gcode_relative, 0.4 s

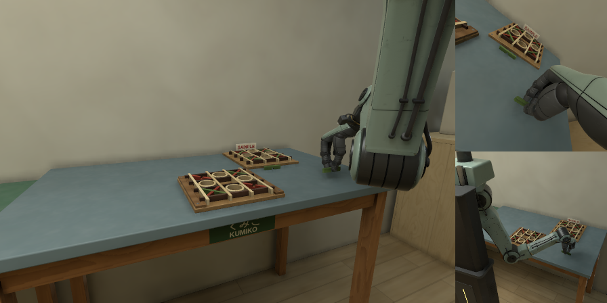R 437 -397 51, 0 0 -100, 97 -26 0, 4, tips 20 43 149, 31 65 151, 8 66 150, -14 49 72. Base. Camera -47 322 278, 84 -50 -22, -51 -86 0

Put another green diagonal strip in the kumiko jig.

G91 G1 X10.5 Y85.5 Z25.8 A1.0 B-0.6 C13.3 S0.0
